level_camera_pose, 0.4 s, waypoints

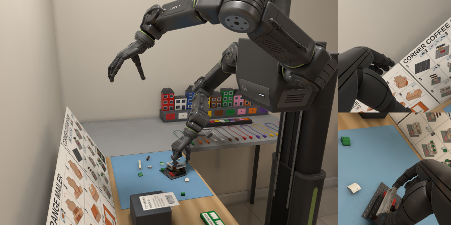R 58 552 1112, 0 100 0, -84 0 -54, 29, tips 12 11 104, 13 67 105, 5 38 53, -8 36 47, -18 35 43. L -129 163 920, 0 100 0, 96 0 27, 81, tips 13 10 103, 18 -89 104, 3 -90 105, -11 -90 102, -24 -88 86. Base. Camera 1412, 0 29 96, 100 -1 0
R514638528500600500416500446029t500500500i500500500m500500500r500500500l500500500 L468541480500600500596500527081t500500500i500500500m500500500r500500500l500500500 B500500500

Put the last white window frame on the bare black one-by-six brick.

R515639527500600500416500446014t500511499i501490499l501499501
